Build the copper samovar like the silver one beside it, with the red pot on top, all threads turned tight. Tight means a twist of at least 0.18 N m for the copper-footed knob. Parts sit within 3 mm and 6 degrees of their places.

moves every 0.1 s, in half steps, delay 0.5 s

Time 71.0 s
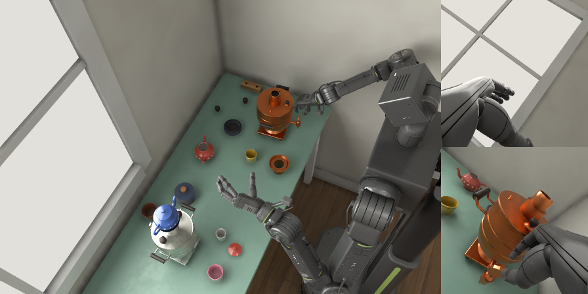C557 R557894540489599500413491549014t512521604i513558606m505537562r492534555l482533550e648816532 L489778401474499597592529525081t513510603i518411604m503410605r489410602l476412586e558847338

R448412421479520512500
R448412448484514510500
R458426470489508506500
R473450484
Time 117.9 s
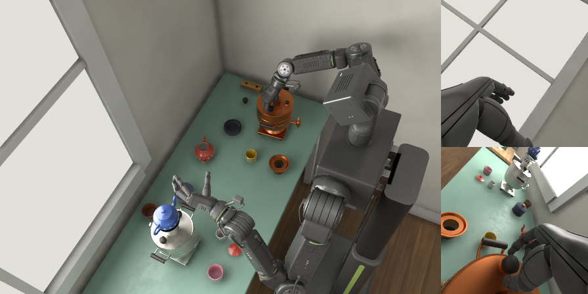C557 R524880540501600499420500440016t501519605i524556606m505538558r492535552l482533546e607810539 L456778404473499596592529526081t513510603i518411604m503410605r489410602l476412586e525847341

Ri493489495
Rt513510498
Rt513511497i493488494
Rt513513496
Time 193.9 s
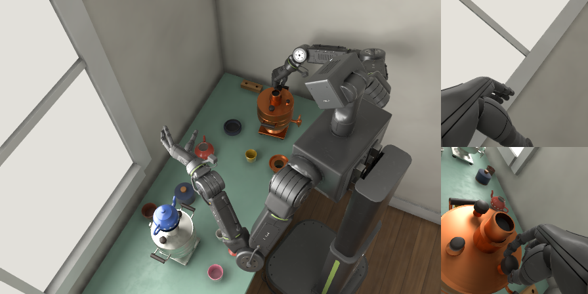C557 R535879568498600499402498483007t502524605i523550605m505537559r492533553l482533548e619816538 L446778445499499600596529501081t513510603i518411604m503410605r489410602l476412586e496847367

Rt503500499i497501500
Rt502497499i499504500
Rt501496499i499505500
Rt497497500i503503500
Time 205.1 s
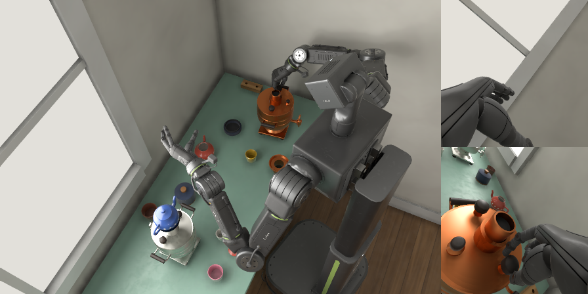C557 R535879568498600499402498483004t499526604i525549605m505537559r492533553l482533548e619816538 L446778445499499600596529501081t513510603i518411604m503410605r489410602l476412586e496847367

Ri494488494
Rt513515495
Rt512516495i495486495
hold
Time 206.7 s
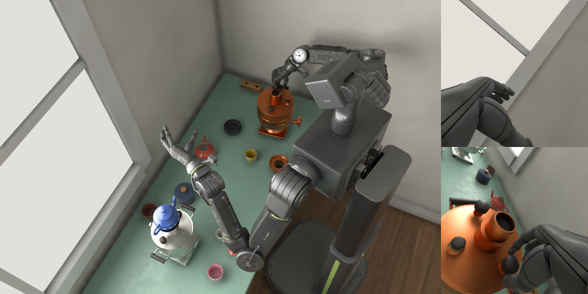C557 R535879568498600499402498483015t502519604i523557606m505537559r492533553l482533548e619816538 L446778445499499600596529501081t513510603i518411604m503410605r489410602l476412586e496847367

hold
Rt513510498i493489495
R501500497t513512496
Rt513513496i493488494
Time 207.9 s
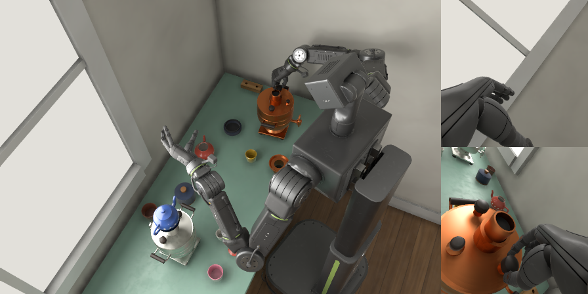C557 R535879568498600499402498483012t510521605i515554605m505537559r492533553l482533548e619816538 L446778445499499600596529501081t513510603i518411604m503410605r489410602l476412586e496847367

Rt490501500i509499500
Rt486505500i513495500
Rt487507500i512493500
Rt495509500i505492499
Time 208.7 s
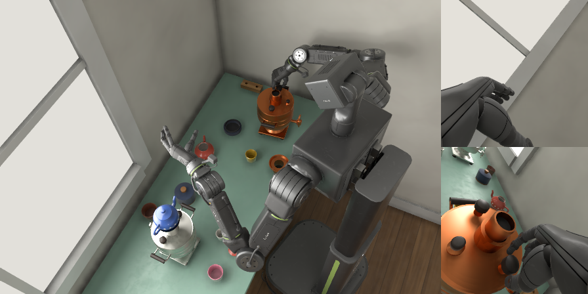C557 R535880568498600499402498483013t499521604i526555605m505537559r492533553l482533548e619816538 L446778445499499600596529501081t513510603i518411604m503410605r489410602l476412586e496847367

Rt513510498i493489495
Rt513511497
Rt514512496i493488494
hold
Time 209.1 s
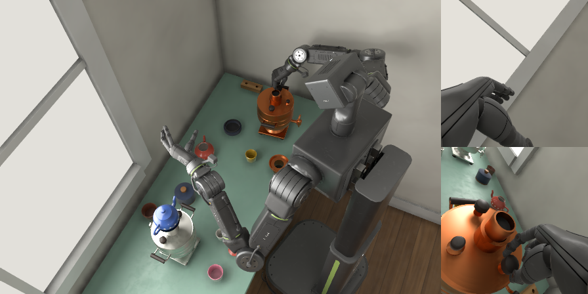C557 R535879568498600499402498483003t500527604i525549605m505537559r492533553l482533548e619816538 L446778445499499600596529501081t513510603i518411604m503410605r489410602l476412586e496847367

Rt513515495i494487494
Rt512516495i495486495
hold
Rt504500499i497501500
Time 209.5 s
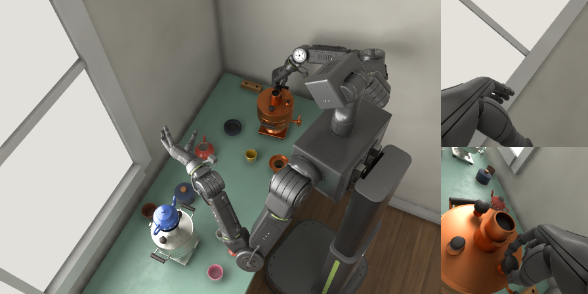C557 R535879568498600499402498483008t503524604i522551605m505537559r492533553l482533548e619816538 L446778445499499600596529501081t513510603i518411604m503410605r489410602l476412586e496847367

Rt501498499i499503500
Rt501496500i500505500
Rt498497500i502504500
Rt493499500i508501500
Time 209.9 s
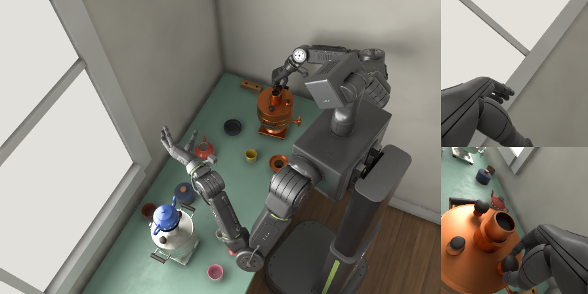C557 R535879568498600499402498483012t511521605i513554605m505537559r492533553l482533548e619816538 L446778445499499600596529501081t513510603i518411604m503410605r489410602l476412586e496847367

Rt487503500i512497500
Rt486507500i513493500
Rt491508500i508492500
Rt501511499i500490498
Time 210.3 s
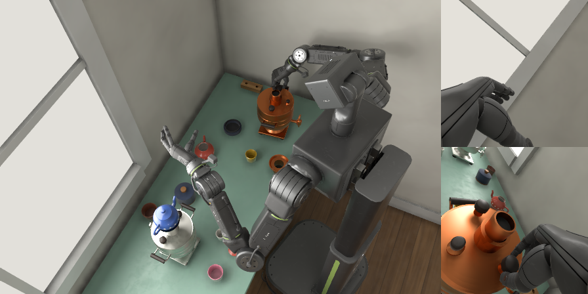C557 R535879568498600499402498483018t512518604i513559605m505537559r492533553l482533548e619816538 L446778445499499600596529501081t513510603i518411604m503410605r489410602l476412586e496847367

Rt509514499i493486496
Rt512515498i491485495
Rt514510499i494489496
hold
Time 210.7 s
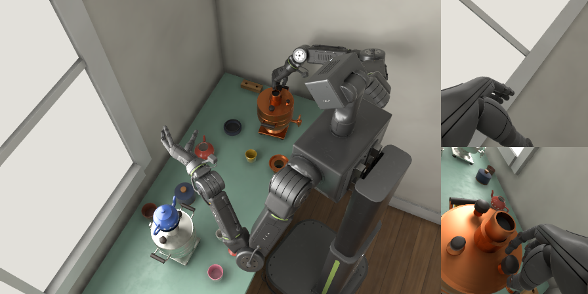C557 R535880568498600499402498483010t498522604i527554606m505537559r492533553l482533548e619816538 L446778445499499600596529501081t513510603i518411604m503410605r489410602l476412586e496847367

Rt514510498i495489495
Rt513512497i493488495
Rt514513496i493488494
Rt514514495i494487494
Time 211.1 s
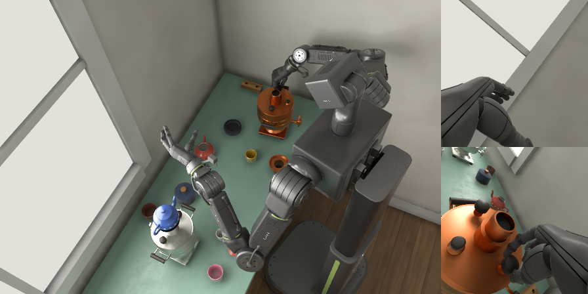C557 R535879568498600499402498483004t500527604i524550605m505537559r492533553l482533548e619816538 L446778445499499600596529501081t513510603i518411604m503410605r489410602l476412586e496847367

Ri496486494
Ri496485494
Rt510517495i498485495
Rt503499500i497502500
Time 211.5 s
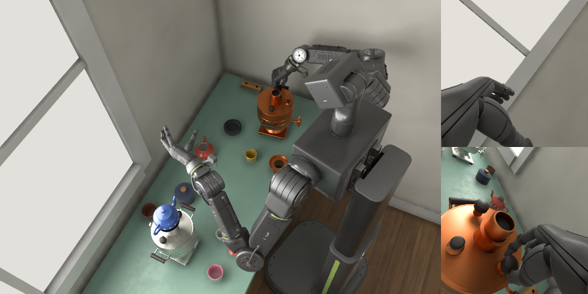C557 R535879568498600499402498483009t504523605i520552606m505537559r492533553l482533548e619816538 L446778445499499600596529501081t513510603i518411604m503410605r489410602l476412586e496847367

Rt501496499i499505500
Ri501505500
Rt495498500i505503500
Rt489501500i511499500
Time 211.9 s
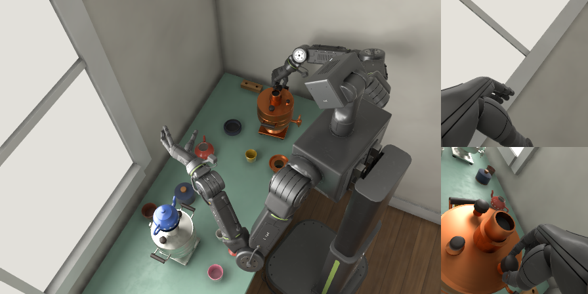C557 R535880568498600499402498483012t511521605i513554605m505537559r492533553l482533548e619816538 L446778445499499600596529501081t513510603i518411604m503410605r489410602l476412586e496847367

Rt486505500i514494500
Rt489508500i511492500
Rt497510500i503491499
Rt506513499i495487497
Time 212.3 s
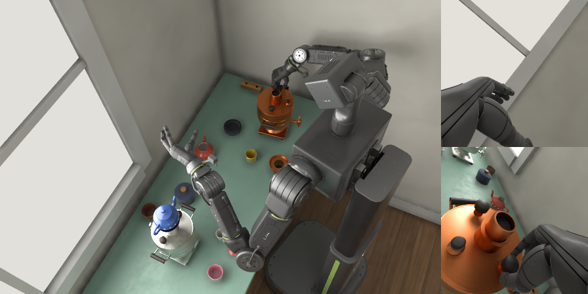C557 R535879568498600499402498483018t512518604i514559605m505537559r492533553l482533548e619816538 L446778445499499600596529501081t513510603i518411604m503410605r489410602l476412586e496847367

Rt512516498i491485495
Rt514510499
Ri493489496
Rt514510498i494489495
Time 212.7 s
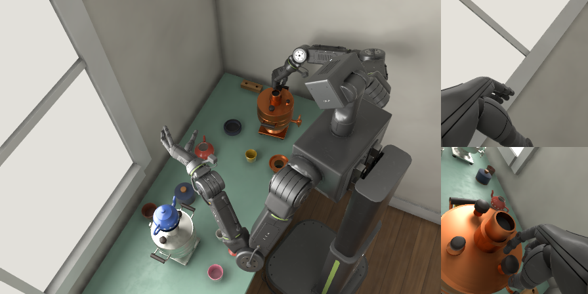C557 R535880568498600499402498483008t498524604i528552605m505537559r492533553l482533548e619816538 L446778445499499600596529501081t513510603i518411604m503410605r489410602l476412586e496847367

Rt513512497i494488495
Rt513513496i494488494
Rt513514495
Rt513515495i495487494
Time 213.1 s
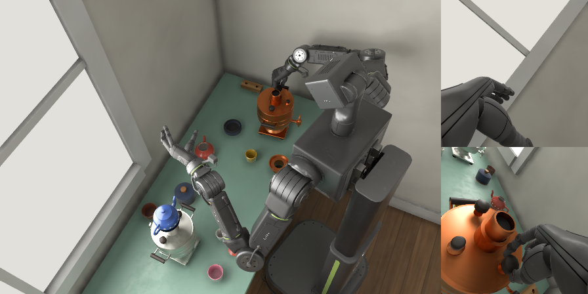C557 R535879568498600499402498483005t501526605i524550605m505537559r492533553l482533548e619816538 L446778445499499600596529501081t513510603i518411604m503410605r489410602l476412586e496847367

Ri496486495
hold
Rt504500500i496501500
Rt503497500i498504500
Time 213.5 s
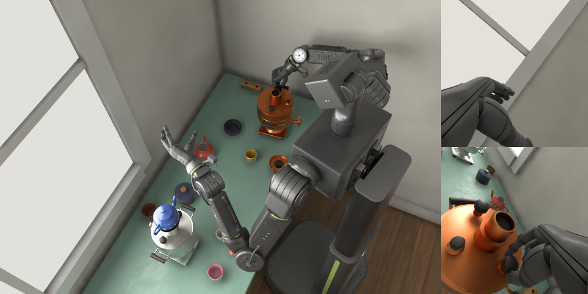C557 R535879568498600499402498483010t505523604i520553605m505537559r492533553l482533548e619816538 L446778445499499600596529501081t513510603i518411604m503410605r489410602l476412586e496847367

Rt502496500i499505500
Rt498497499i503503499
Rt491500500i508500500
Rt486504500i512496500
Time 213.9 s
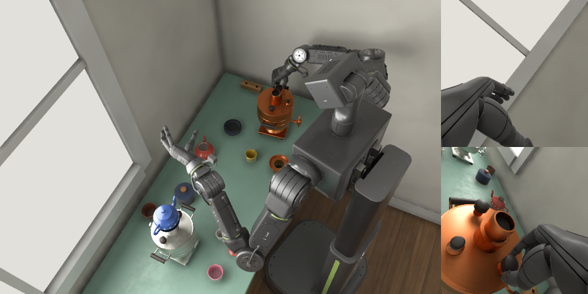C557 R535879568498600499402498483012t511521605i514555606m505537559r492533553l482533548e619816538 L446778445499499600596529501081t513510603i518411604m503410605r489410602l476412586e496847367

Rt486507500i512494500
Rt493508499i506492499
Rt503512499i499489498
Rt511515498i493485496
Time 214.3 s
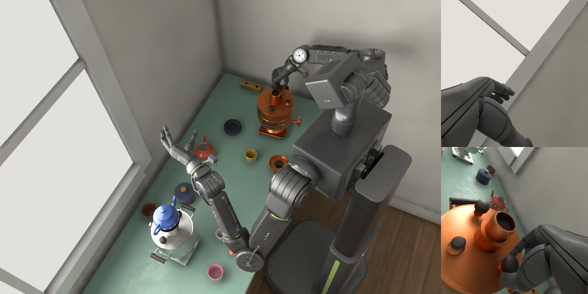C557 R535880568498600499402498483018t510517604i516559605m505537559r492533553l482533548e619816538 L446778445499499600596529501081t513510603i518411604m503410605r489410602l476412586e496847367

Rt512515498i492485495
Rt513510499i493489496
Rt514510499
R501500497t513510498i493489495
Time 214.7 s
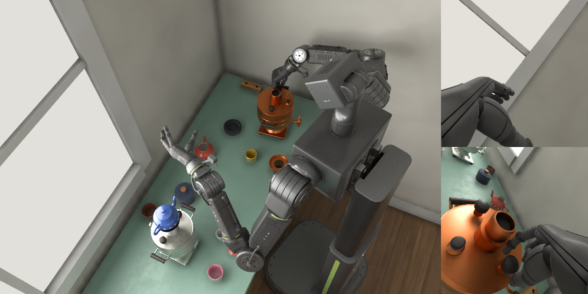C557 R535879568498600499402498483005t498526604i526550605m505537559r492533553l482533548e619816538 L446778445499499600596529501081t513510603i518411604m503410605r489410602l476412586e496847367

Rt514512497
Rt514513495i494488494
Ri495487494
Rt513516494i495486494
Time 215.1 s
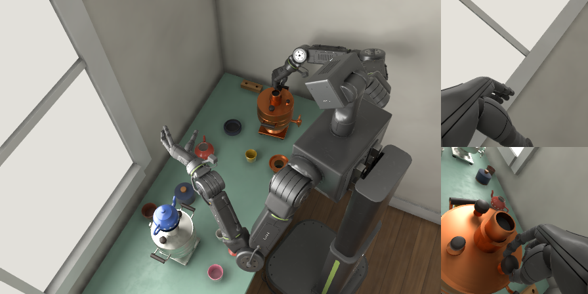C557 R535879568498600499402498483005t501526605i524549605m505537559r492533553l482533548e619816538 L446778445499499600596529501081t513510603i518411604m503410605r489410602l476412586e496847367

hold
Ri498485495
Rt503498500i498503500
Rt502495500i499505500
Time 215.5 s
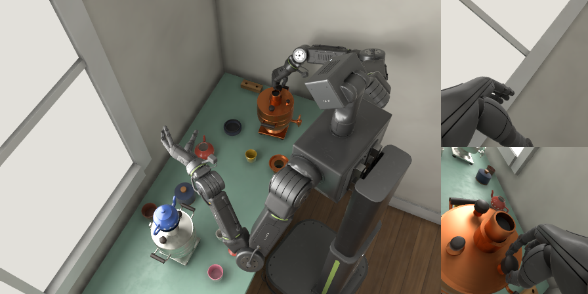C557 R535880568498600499402498483010t506522604i519553605m505537559r492533553l482533548e619816538 L446778445499499600596529501081t513510603i518411604m503410605r489410602l476412586e496847367

Rt499496500i501505500
Rt494498500i506502500
Rt488502500i512498500
Rt486506500i514494500
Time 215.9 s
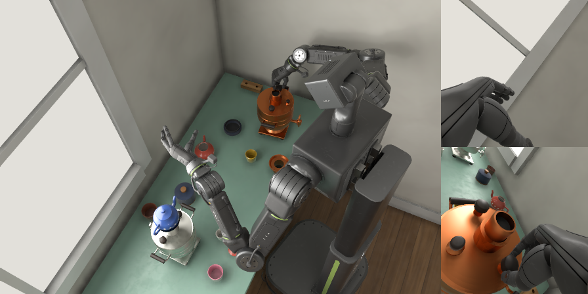C557 R535880568498600499402498483013t512521604i513555605m505537559r492533553l482533548e619816538 L446778445499499600596529501081t513510603i518411604m503410605r489410602l476412586e496847367

Rt490508500i509493500
Rt499510500i501490499
Rt508514499i494486497
Rt512516498i491484495
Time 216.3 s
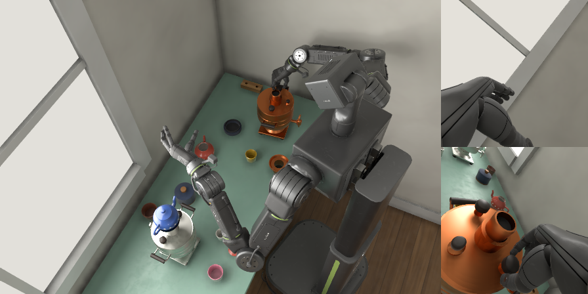C557 R535880568498600499402498483018t507518604i519559605m505537559r492533553l482533548e619816538 L446778445499499600596529501081t513510603i518411604m503410605r489410602l476412586e496847367

Rt513510499i493489496
Rt513509498
Rt514510498i494489495
Rt513512497
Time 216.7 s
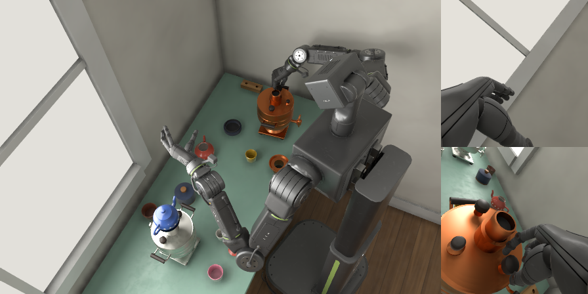C557 R535880568498600499402498483004t499526604i526549605m505537559r492533553l482533548e619816538 L446778445499499600596529501081t513510603i518411604m503410605r489410602l476412586e496847367

Rt513513496i494488494
Rt513515495i494487494
Rt513515495i494487494
hold
